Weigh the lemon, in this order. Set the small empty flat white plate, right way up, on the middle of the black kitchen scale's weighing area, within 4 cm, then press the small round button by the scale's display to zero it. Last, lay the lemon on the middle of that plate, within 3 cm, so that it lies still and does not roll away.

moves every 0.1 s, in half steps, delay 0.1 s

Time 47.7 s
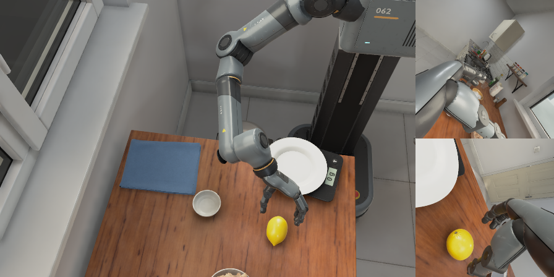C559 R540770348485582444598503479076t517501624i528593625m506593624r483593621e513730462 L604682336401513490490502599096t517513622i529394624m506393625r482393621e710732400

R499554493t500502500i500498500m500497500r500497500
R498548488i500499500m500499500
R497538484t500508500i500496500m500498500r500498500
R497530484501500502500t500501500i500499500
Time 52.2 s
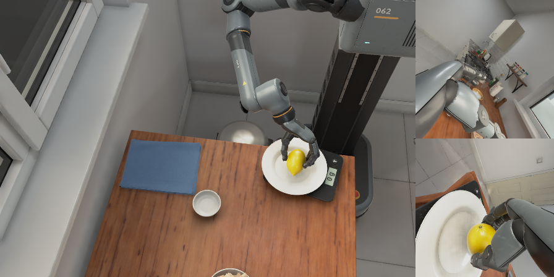C559 R558777392485582445598503479048t517514624i526578625m506579625r485572621e519722504 L604682336401513490490502599096t517513622i529394624m506393625r482393621e710732400

R500512500
R500502500
hold
hold
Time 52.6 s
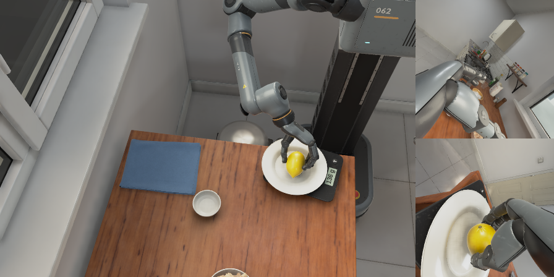C559 R558779393486582445598503479048t517514624i526578625m506579625r485572621e519723504 L604682336401513490490502599096t517513622i529394624m506393625r482393621e710732400

Rt501512499i500493499m500495499
Rt500504500i500498500m500498500
Rt500499500i500501500m500501500r500501500
Rt500499500i500501500r500502500
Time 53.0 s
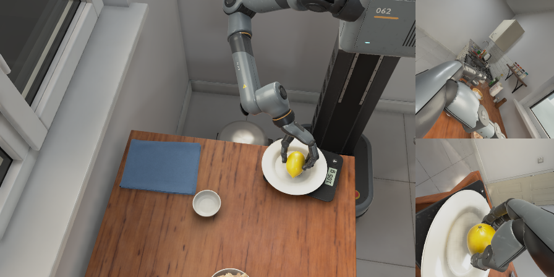C559 R558779393485582445598503479049t517513624i526578625m506579625r485572621e519722504 L604682336401513490490502599096t517513622i529394624m506393625r482393621e710732400

Rt500499500i500502500m500502500r500503500
Rt500498500i500502500m500502500r500503500
Rt500495500i501506500m500506500r499507500
Rt500492500i501509500m500509500r499514500
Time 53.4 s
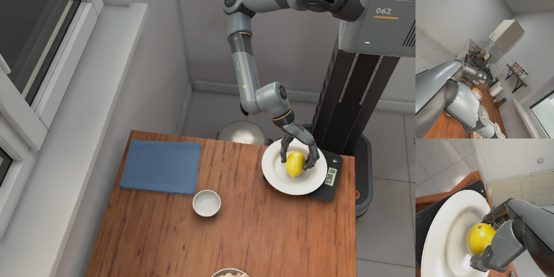C559 R558779393485582445598503479054t516511624i527581625m506581625r485575621e519722504 L604682336401513490490502599096t517513622i529394624m506393625r482393621e710732400

Rt500494500i501507500m500507500r499513500
Rm500503500
R501498502
R502482509
